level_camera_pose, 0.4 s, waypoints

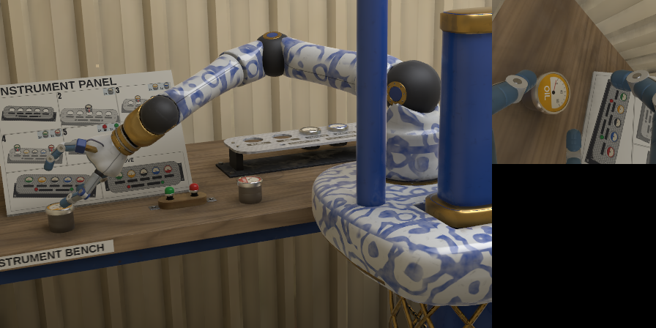R -384 460 1501, -81 57 12, -16 -41 90, 84, tips 0 -50 147, 43 25 147, -44 25 147. Base. Camera 554, -1 28 96, 100 4 0
R404615625419557512484459590084t500500500i500500500m500500500 B500500500

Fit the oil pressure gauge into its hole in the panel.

R399620625418557500472459587084
